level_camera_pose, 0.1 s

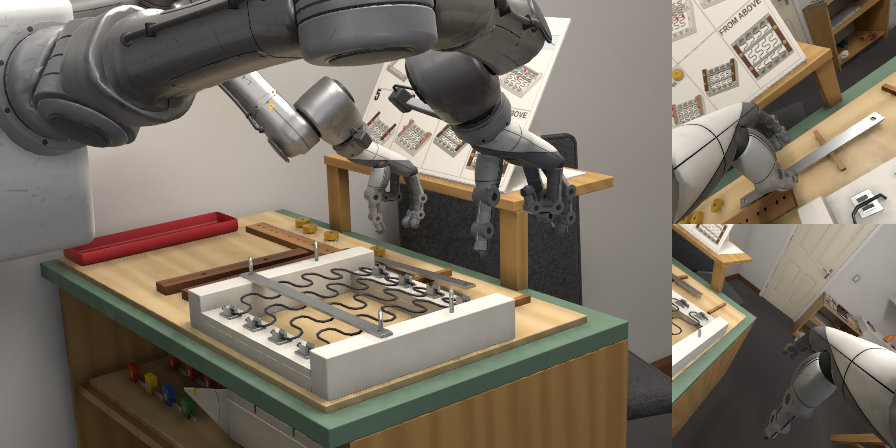R 186 357 1217, 0 100 0, 82 0 57, 104, tips 9 -10 133, 26 112 135, 7 113 135, -11 43 72. L 74 489 1774, 2 100 -3, -83 0 -56, 43, tips 14 -22 134, 25 -82 135, 7 -79 135, -11 -43 71. Base. Camera 592, -1 26 96, 100 5 0
R547589554500600500582500557104t500500500i500500500m500500500r500500500 L519622693502600497417500444043t500500500i500500500m500500500r500500500 B500500500

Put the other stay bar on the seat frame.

Rr500500501 L519623694503600496417500444035t500499500i500505500m500505500
